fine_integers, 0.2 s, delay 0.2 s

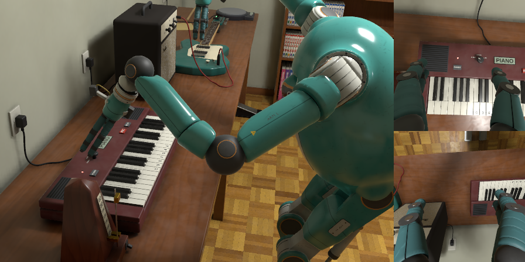R 473 -242 354, 0 0 -100, 0 100 0, 126, tips 0 -75 146, 12 74 147, -12 74 147. L 661 297 188, 51 -1 -86, 0 -100 1, 124, tips 0 72 147, 12 -68 149, -12 -68 149. Camera 236 1337 795, 13 -87 -47, -98 -17 4
47289,-24190,35396,2,31415,6,12610,0,-7487,14559,1152,7361,14675,-1151,7362,14675,66132,29662,18839,30181,121,8274,12353,0,7230,14664,1151,-6833,14906,-1152,-6834,14906

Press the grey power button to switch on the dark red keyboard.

47288,-24182,35405,1,31413,3,12610,0,-7487,14559,1152,7360,14675,-1151,7360,14675,65361,29681,20887,30181,121,8239,12610,0,7628,14495,1152,-7417,14681,-1152,-7389,14681
